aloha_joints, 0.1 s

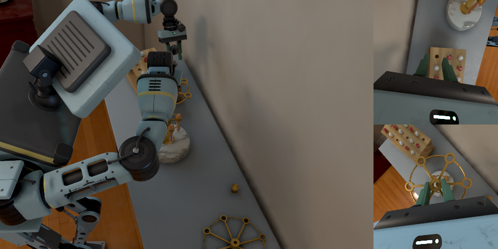R joints 126 -13 -75 75 91 -75 10, 422 253 335, 8 49 -87, 99 -17 0, 27. L joints -35 91 67 84 115 -88 -74, 434 556 224, 16 -41 -90, -94 -35 -1, 33. Torso joints 405. Base. Camera 481 -730 1220, 1 67 -74, 100 3 5
[-0.605, 1.589, 1.166, 1.469, 2.002, -1.535, -1.292, 0.30, 2.199, -0.235, -1.310, 1.301, 1.584, -1.311, 0.169, 0.25, 0.405, 0.000, 0.000, 0.000]

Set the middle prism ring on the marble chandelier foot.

[-0.605, 1.588, 1.166, 1.470, 2.002, -1.535, -1.291, 0.30, 2.190, -0.240, -1.302, 1.284, 1.595, -1.316, 0.117, 0.00, 0.405, 0.000, 0.000, 0.000]
